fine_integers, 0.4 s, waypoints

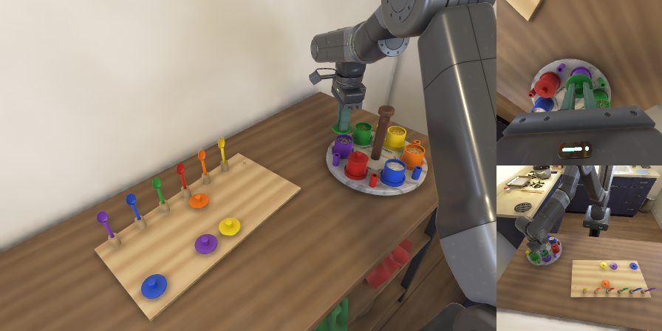R 631 -286 127, -1 0 -100, 90 -44 -1, 14. Base. Camera 99 313 631, 68 -36 -64, -52 -85 -7
63107,-28575,12736,-26622,-16585,73,1440,0,0,0

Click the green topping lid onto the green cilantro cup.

64033,-37771,11947,-26669,-16614,69,0,-11,5,0
